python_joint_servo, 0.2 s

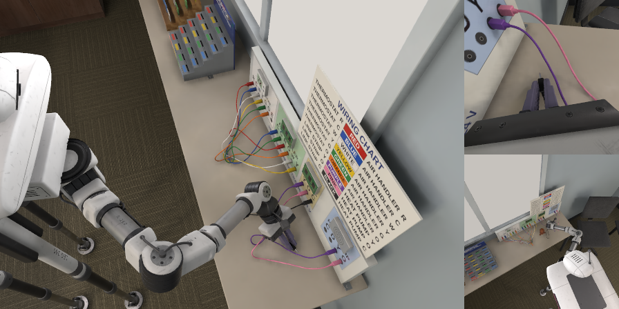R joints 55 99 -110 102 -131 79 109, 834 -186 808, 44 -55 -71, -78 -63 0, 11. Torso joints 570. Base. Camera 609 -462 1850, 6 52 -85, 99 -12 0
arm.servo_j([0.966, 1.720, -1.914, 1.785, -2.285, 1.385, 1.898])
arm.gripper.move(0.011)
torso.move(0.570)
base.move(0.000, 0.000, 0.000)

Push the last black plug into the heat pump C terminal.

arm.servo_j([1.003, 1.755, -1.925, 1.838, -2.312, 1.265, 1.818])
arm.gripper.move(0.000)
